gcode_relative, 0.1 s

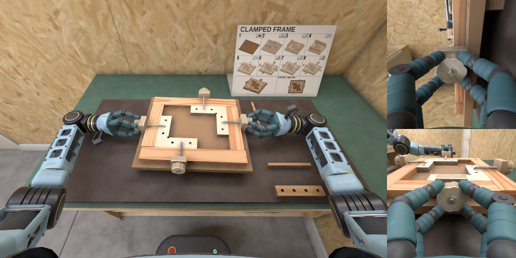R 505 -208 83, 4 100 0, 100 -4 1, 17, tips 19 -17 130, 19 16 130, -19 18 131, -19 -15 131. L 497 205 82, -5 -100 1, 5 -1 -100, 16, tips 19 16 131, 19 -16 131, -19 -17 131, -19 17 131. Base. Head 0 52. Camera 129 0 531, 61 0 -79, 0 -100 0

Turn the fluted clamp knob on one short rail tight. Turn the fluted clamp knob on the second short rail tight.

T1 G91 G1 X0.0 Y0.0 Z0.0 A0.0 B0.0 C0.0 S2.4
T2 G91 G1 X0.0 Y0.0 Z0.0 A-0.4 B-7.5 C0.2 S1.5
